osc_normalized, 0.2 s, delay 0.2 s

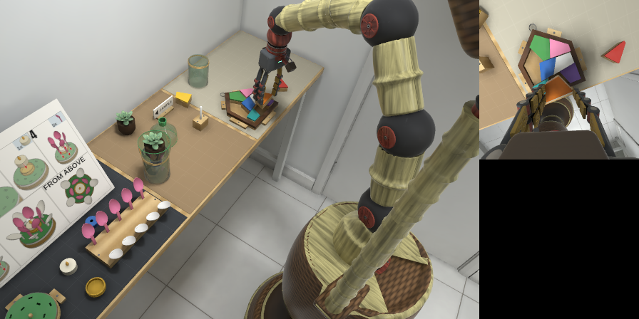R 596 -157 100, 0 1 -100, -9 -100 -1, 61. Camera -65 672 950, 44 -49 -76, -66 -75 10

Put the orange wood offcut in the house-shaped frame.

[-0.003, -0.001, -0.001, 0.000, 0.000, 0.000, 0.20]
